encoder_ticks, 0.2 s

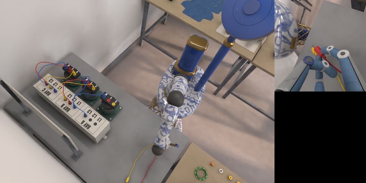R joints 0 46 5 96 10 77 15, 397 78 61, -63 18 -76, 73 -20 -65, 20, tips 0 28 101, 12 3 144, -13 3 145. Torso joints 512. Base. Camera 919 -49 1488, -47 -13 -87, -41 91 8
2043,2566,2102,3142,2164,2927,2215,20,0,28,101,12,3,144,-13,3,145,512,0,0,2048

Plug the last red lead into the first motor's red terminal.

2055,2438,2092,3259,2117,2874,2168,5,0,28,101,-2,1,138,1,1,139,512,0,0,2048
